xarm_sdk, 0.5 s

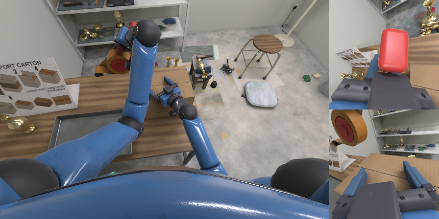R 540 35 226, 79 58 -20, 59 -81 0, 94. L 612 174 388, 55 56 -63, 0 -75 -66, 26. Base. Head 0 62. Camera 94 0 806, 47 0 -88, 0 -100 0
right.set_servo_cartesian([540.3, 34.8, 225.6, -179.5, -78.5, 35.5])
right.set_gripper_position(850)
left.set_servo_cartesian([612.0, 174.3, 388.3, -133.4, -24.4, -23.3])
left.set_gripper_position(236)
base.move(0.0, 0.0, 0.0)
head.move(-0.1, 61.9)

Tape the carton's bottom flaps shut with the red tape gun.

right.set_servo_cartesian([539.4, 35.1, 220.5, -179.2, -77.6, 35.4])
left.set_servo_cartesian([625.2, 27.9, 420.3, -150.5, -38.9, -17.1])
left.set_gripper_position(0)
